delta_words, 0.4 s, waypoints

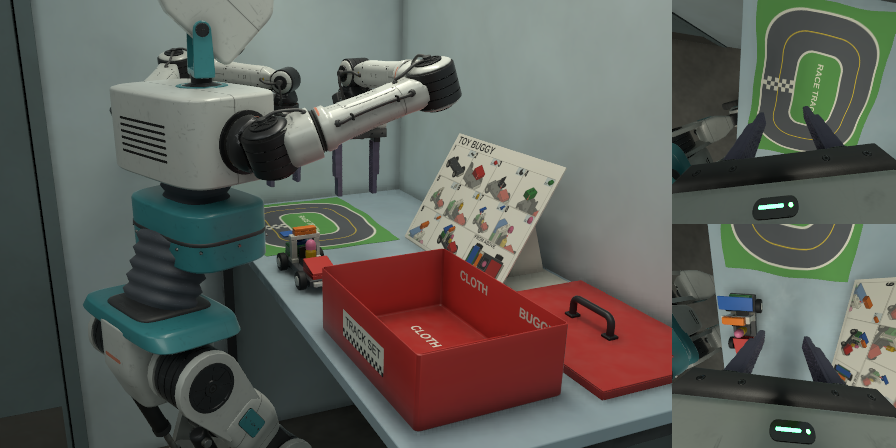R 43 410 1543, 0 100 0, 95 0 30, 70. L -140 449 1795, -5 100 8, 79 -1 62, 70. Base. Camera 1375, 0 30 95, 100 1 0

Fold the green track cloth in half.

R left 49 down 12 away 103 ccw 2 L left 11 up 1 away 150 tipaway 4 cw 12 tipleft 2 B500500500
